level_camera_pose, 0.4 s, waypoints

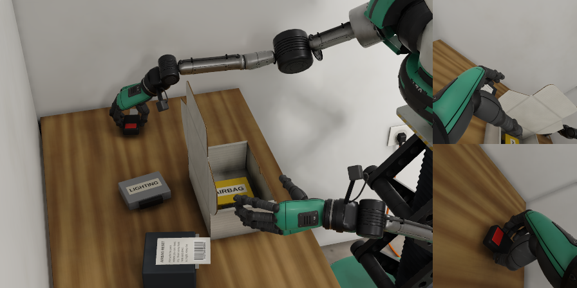R -251 1107 1534, -7 96 26, -99 -5 -9, 40, tips 16 19 124, 21 74 125, 4 74 125, -13 72 121, -27 70 109. L 82 904 1017, -60 13 79, 80 3 60, 96, tips 15 12 123, 21 -106 124, 4 -106 125, -13 -107 122, -28 -104 102. Base. Camera 1133, -1 61 79, 100 1 0
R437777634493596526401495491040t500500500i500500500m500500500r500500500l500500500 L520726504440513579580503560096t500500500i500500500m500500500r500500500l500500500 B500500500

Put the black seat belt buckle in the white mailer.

R442758633492597523401495489026t501530491i500482496m500491498r500496500l500499500 L521726504440513579580503560096
